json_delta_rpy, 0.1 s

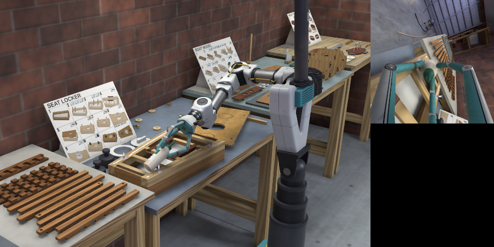R 407 351 156, 1 94 -33, 79 19 58, 40, tips 0 -30 199, 16 9 197, -26 15 199. Base. Camera -669 1716 971, 54 -76 -37, -81 -58 1

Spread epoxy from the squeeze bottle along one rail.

{"arm": {"position": {"x": -0.5, "y": -8.0, "z": 0.0}, "grip": 0.14, "index": {"index_x": -0.9, "index_y": -0.9, "index_z": 0.0}}}
